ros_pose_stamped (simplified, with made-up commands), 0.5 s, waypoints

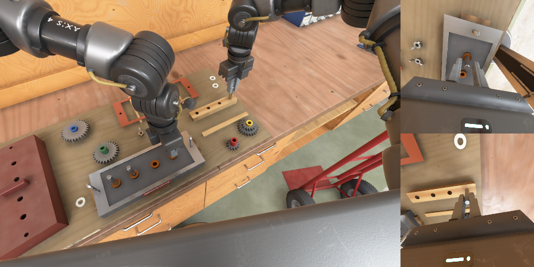R 605 -210 91, 0 0 -100, 42 -91 0, 11. L 385 33 96, 0 0 -100, -94 -35 0, 26. Base. Head -9 57. Camera 121 -12 565, 54 -9 -84, -16 -99 0
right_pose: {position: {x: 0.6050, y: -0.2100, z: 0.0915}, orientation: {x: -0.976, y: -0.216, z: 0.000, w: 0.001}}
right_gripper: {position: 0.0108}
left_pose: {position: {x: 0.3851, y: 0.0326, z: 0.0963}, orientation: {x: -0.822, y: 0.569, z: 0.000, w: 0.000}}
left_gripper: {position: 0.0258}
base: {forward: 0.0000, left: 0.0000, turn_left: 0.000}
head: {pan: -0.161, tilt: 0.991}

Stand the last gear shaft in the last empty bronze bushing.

right_pose: {position: {x: 0.5695, y: -0.1659, z: 0.1524}, orientation: {x: -0.976, y: -0.216, z: -0.001, w: 0.000}}
right_gripper: {position: 0.0000}
left_pose: {position: {x: 0.4086, y: 0.0870, z: 0.1415}, orientation: {x: -0.822, y: 0.569, z: 0.001, w: 0.000}}
left_gripper: {position: 0.0380}
